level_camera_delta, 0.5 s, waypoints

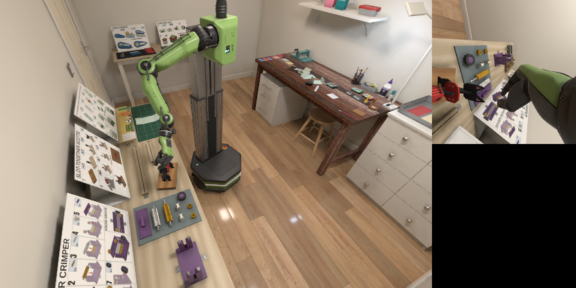R -282 739 634, -59 66 -47, 66 5 -75, 4, tips 16 33 124, 16 60 126, 6 44 74, -10 40 66. Base. Camera 940, 0 69 73, 100 0 0

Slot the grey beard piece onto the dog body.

R484508488509458504501i500500500m500500500r500500500 B500500500
